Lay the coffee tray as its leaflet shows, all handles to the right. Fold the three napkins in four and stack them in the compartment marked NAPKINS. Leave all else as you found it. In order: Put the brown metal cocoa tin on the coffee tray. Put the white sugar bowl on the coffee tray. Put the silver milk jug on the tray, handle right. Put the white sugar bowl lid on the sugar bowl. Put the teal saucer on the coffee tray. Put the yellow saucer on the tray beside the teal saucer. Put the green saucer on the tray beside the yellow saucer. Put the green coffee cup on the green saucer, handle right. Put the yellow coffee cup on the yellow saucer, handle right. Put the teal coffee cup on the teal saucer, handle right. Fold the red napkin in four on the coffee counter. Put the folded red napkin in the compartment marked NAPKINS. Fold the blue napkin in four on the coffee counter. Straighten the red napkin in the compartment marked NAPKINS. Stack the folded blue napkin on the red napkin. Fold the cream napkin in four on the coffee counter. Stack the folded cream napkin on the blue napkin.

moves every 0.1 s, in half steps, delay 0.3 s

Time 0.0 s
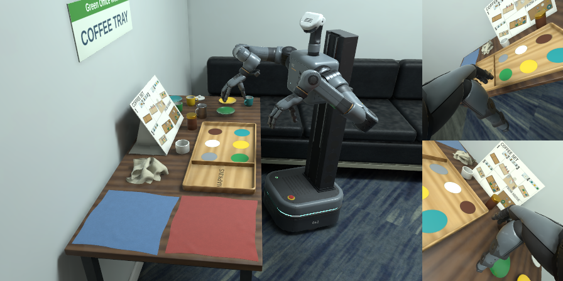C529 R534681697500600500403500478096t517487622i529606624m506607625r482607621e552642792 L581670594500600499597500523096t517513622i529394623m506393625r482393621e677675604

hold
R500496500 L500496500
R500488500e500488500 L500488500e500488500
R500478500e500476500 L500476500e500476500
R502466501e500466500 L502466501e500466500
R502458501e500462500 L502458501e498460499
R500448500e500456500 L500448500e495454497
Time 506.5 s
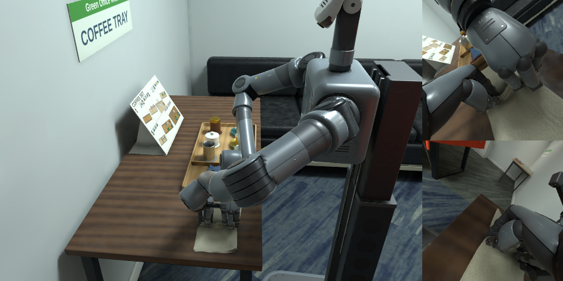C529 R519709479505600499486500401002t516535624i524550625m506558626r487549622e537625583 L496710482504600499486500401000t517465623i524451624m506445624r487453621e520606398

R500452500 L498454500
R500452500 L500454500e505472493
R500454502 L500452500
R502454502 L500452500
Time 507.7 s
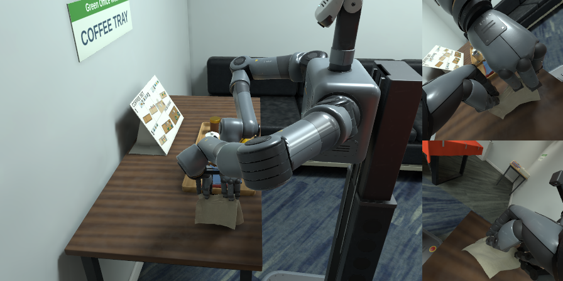C529 R519678479505600499486500401002t516536624i524551625m506558626r487549622e534606589 L495678482504600499486500401000t517465624i524451625m506445624r487453621e526590390

R503466532 L503464532
R505474540 L505474540
R505482544 L504482544
R504490546 L504490546
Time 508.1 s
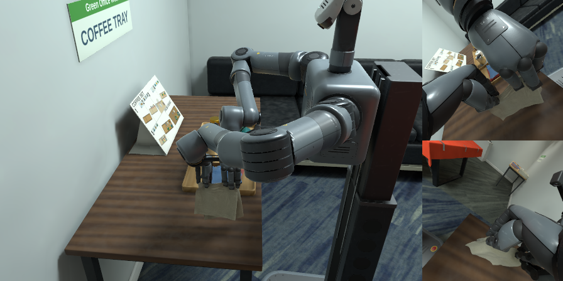C529 R519668482505600499486500401002t516536624i524551625m506558626r487549622e536598592 L496668485504600500487500401000t517465624i524451625m506445624r487453621e526585390

R504496548 L504496546
R504500548 L504500546
R506502548 L504502548e472498537
R506502548 L506502548e474498537
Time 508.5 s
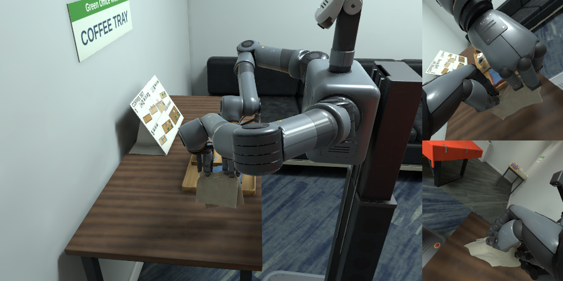C529 R520664492504600499486500401002t516536624i524551625m506558626r487549622e542593600 L497664495504600499486500401000t517465624i524451625m506445624r487453621e522585395

R504502548 L506500548
R506502548 L504500546
R506500546 L504500546
R505500542 L505502544
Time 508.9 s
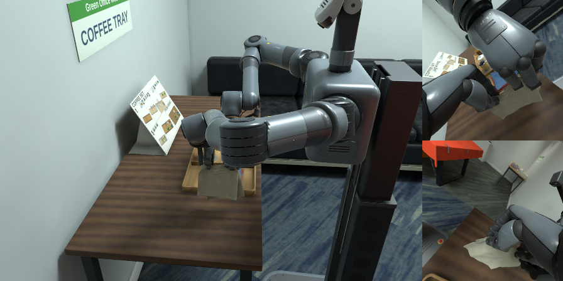C529 R521664502504600499486500401002t516536624i524551625m506558626r487549622e550590607 L498664505505600500486500401000t517465624i524451625m506445624r487453621e516585403

R504502538e529478513 L504502538
R505502530e511444496 L503500530
R502500524e499420482 L502500522
R498498514e497444484 L500500510
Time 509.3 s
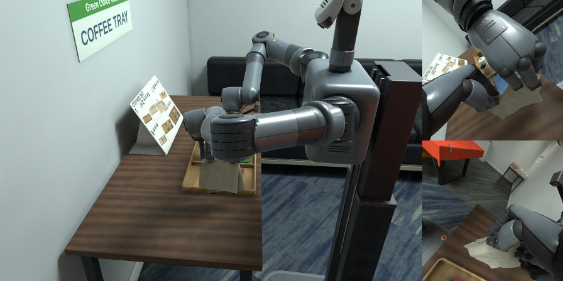C529 R522664513504600499486500401002t516536624i524551625m506558626r487549622e559588613 L499664516505600500486500401000t517465624i524451625m506445624r487453621e511587410

hold
hold
hold
hold
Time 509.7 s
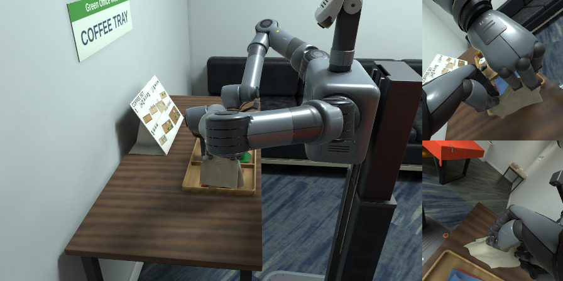C529 R523664518504600499486500401002t516536624i524551625m506558626r487549622e561575611 L499664521505600500486500401000t517465624i524451625m506445624r487453621e509587415

hold
hold
hold
hold
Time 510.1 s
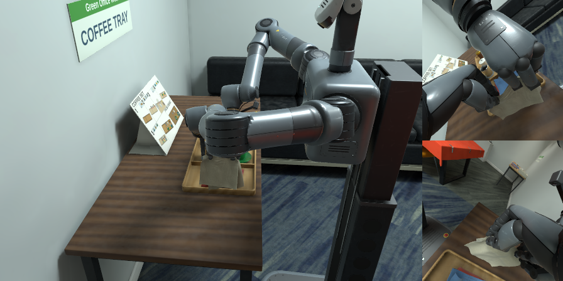C529 R523664518505600499486500401002t516536624i524551625m506558626r487549622e561575611 L499664521504600500486500401000t517465624i524451625m506445624r487453621e509587415

hold
hold
hold
hold
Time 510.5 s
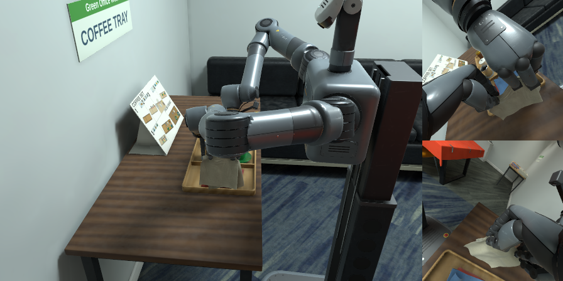C529 R523664518505600499486500401002t516536624i524551625m506558626r487549622e560575611 L499664521504600500486501401000t517465624i524451625m506445624r487453621e509587415

hold
hold
hold
hold
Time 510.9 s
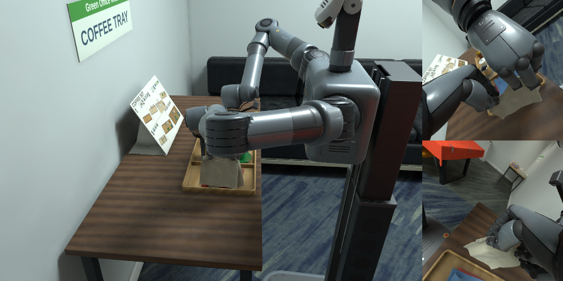C529 R523664518505600499486500401002t516536624i524551625m506558626r487549622e560575611 L499664521505600500486501401000t517465624i524451625m506445624r487453621e509587415

hold
hold
R498502502 L496500503
R495502507 L493502507
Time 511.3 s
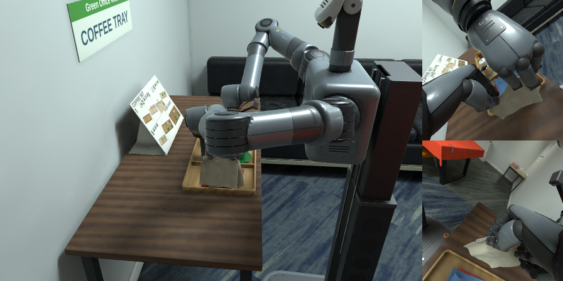C529 R523664518505600499486500401002t516536624i524551625m506558626r487549622e560575611 L499664521504600500486501401000t517465624i524451625m506445624r487453621e509587415

R492504514 L490504514498500500500
R489506520 L487504520
R488508524 L486506525
R490508524 L486508525
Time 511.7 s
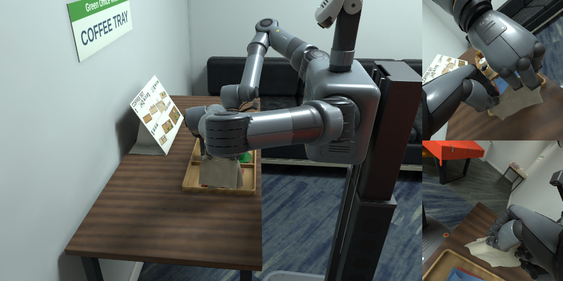C529 R522664518505600499486500401002t516536624i524551625m506558626r487549622e561575611 L499665521505600500486501401000t517465624i524451625m506445624r487453621e509588415

R492508524 L490508524
R496510523 L496508525e492504526
R500512524 L500510524e493500528
R504514524 L502514522
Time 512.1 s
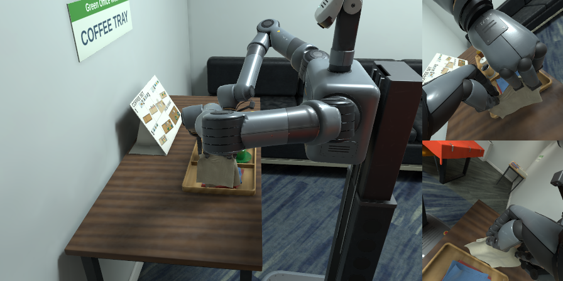C529 R520666523504600499486500401002t516536624i524551625m506558626r487549622e563576612 L496666526505600499486500401000t517465624i524451625m506445624r487453621e507590421

R504516524 L504516524
R504518526 L502516524
R504516524 L502516524
R504514522 L504514522
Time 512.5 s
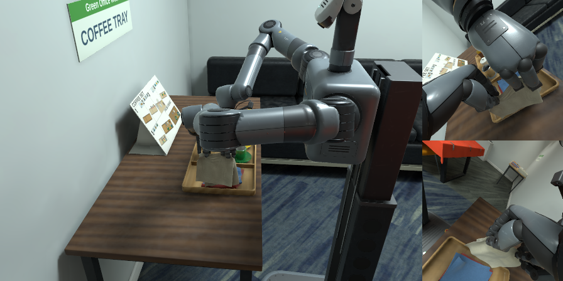C529 R519669529504600499486500401002t516536624i524551625m506558626r487549622e566577614 L495669532505600499486499401000t517465624i524451625m506445624r487453621e505591426

R505510519 L505510519
R511506516 L507508515
R515504514 L512506512
R518504513 L518504511
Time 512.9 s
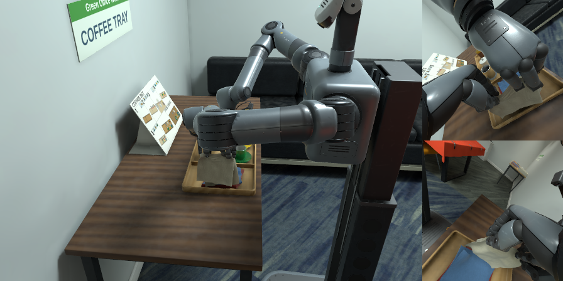C529 R520672534504600499486500401002t516536624i524551625m506558626r487549622e569579616 L496672537505600499486500401000t517465624i524451625m506445624r487453621e504593432

R520504511 L520502511
R520504511 L520502511
R518504511 L518504511
R517504513 L514506512
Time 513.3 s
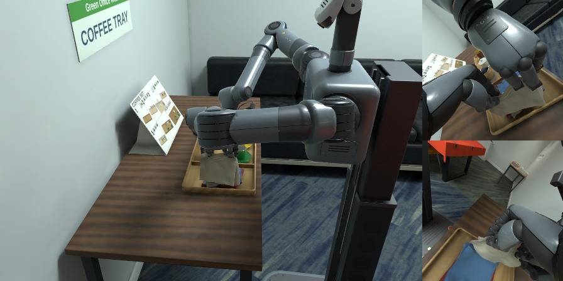C529 R523673537504600499486500401002t516536624i524551625m506558626r487549622e572579617 L499674540505600499486500401000t517465624i524451625m506445624r487453621e504594434

R513508514 L510506512
R509510515 L509510515
R507514515e506496501 L505514515
R505518517 L503518516e499506520
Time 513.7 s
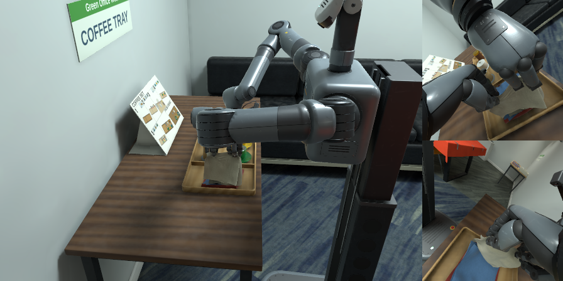C529 R527674540504600499486500401002t516536624i524551625m506558626r487549622e577579618 L503675543504600499486500401000t517465624i524451625m506445624r487453621e504594436

R503520516 L503522516
R505524517 L503522518
R505524517 L503524518
R503522520 L501522518
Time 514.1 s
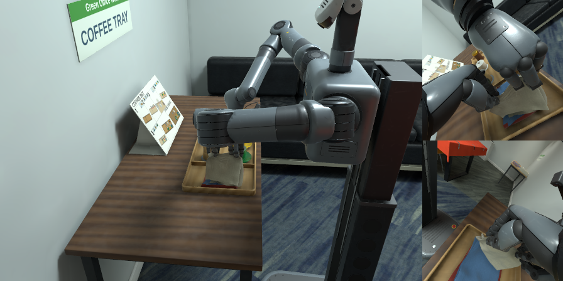C529 R528677543504600499486500401002t516536624i524551625m506558626r487549622e578579619 L504678546505600499486500401000t517465624i524451625m506445624r487453621e503596440

R503526520 L503524518
R503528520 L501528520
R504530522 L502530522
R502530524 L502530522
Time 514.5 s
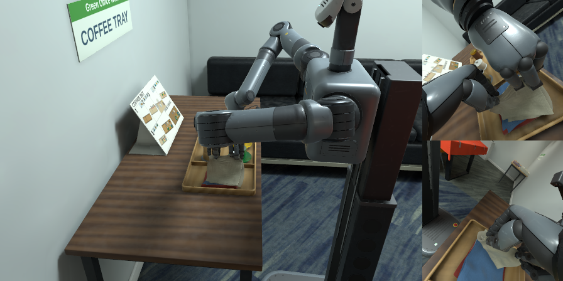C529 R529683547504600499486500401002t516536624i524551625m506558626r487549622e578580619 L505683550505600499486500401000t517465624i524451625m506445624r487453621e504600445

R502530524 L502528522
R504528522 L502528522
R503528520 L501528520
R503528520 L501528518
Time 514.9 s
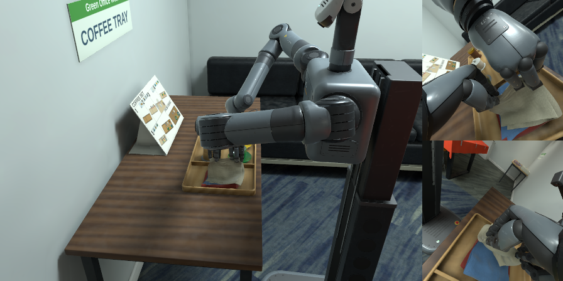C529 R529689552504600499486500401002t516536624i524551625m506558626r487549622e578583620 L505689555505600499486500401000t517465624i524451625m506445624r487453621e505605450

R501524518 L501526518e507510527
R501522516 L501522516e506510523
R502518514 L500518514
R502516512 L502516510
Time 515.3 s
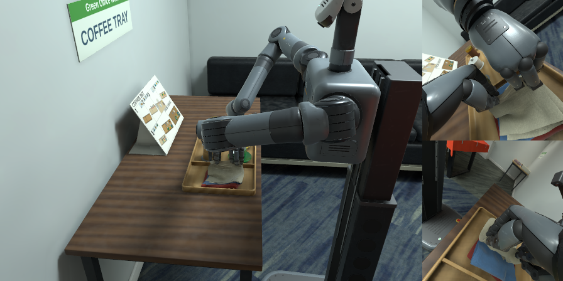C529 R530696557504600499486500401002t516536624i524551625m506558626r487549622e578586620 L506696560505600499486500401000t517465624i524451625m506445624r487453621e506610456

R501510508 L501510506
R503506504 L501506504
hold
R500502502
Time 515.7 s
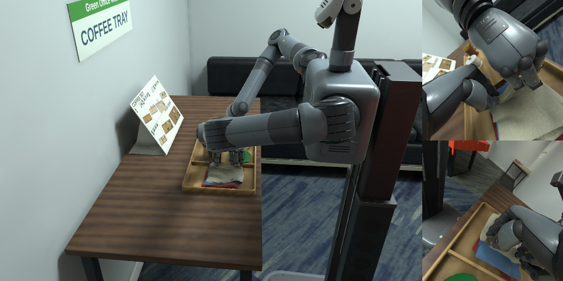C529 R530700560504600499486500401002t516536624i524551625m506558626r487549622e577588620 L506700563505600499486500401000t517465624i524451625m506445624r487453621e508612460

hold
hold
hold
Ri499493498
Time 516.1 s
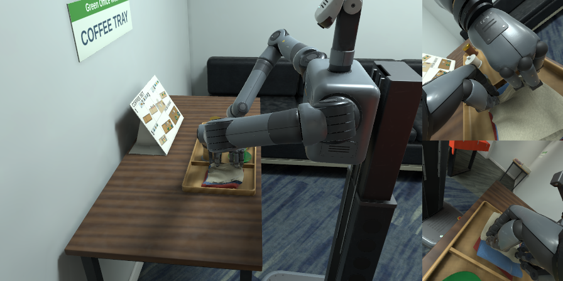C529 R530701561504600500486500401002t516536624i524551625m506558626r487549622e577588620 L506701564505600499486500401000t517465624i524451625m506445624r487453621e508613461

Rt501506498i500499499m500498498r500504500 Lt501495498i500501499m500497500r500495501
Rt501496500i501512502m500506499r499513500 Lt500504500i501489501m500490501r499489500
Rt501489500i502517500m500511499r498517499 Lt500510500i502484500m500486501r498480500
Rt500487500i502517499m500511499r499512499 Lt500511501i502481501r499483500
Rt500491500i501509499m500506500r499509499 Lt500508500i501487499
Rt500497500m500502500 Lt500503500
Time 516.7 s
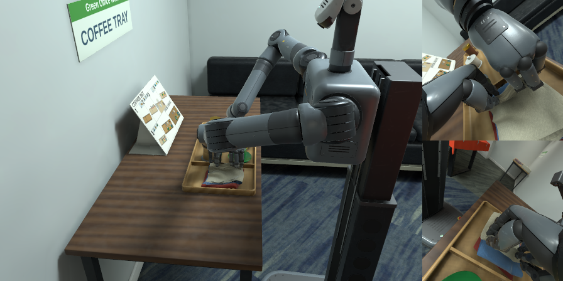C529 R530701561505600500486500401007t517535623i524557626m506561625r487557622e577588620 L506701563504600499486500401007t517466623i524447625m506439624r487445621e508613461

Rr500503500 Li500499499
hold
hold
L500500502
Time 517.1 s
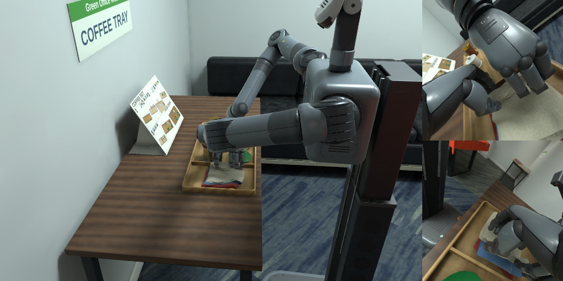C529 R530701561505600500486500401028t517524624i526569625m506569625r485569621e577588620 L506701563505600499486500401028t517476624i526431624m506431625r485431621e508613461

R500500502 L501500504
R501500504 L501500504
R501498506 L501500506
R501498506 L501500506
R501500506 L501500506
R501500506 L501500506
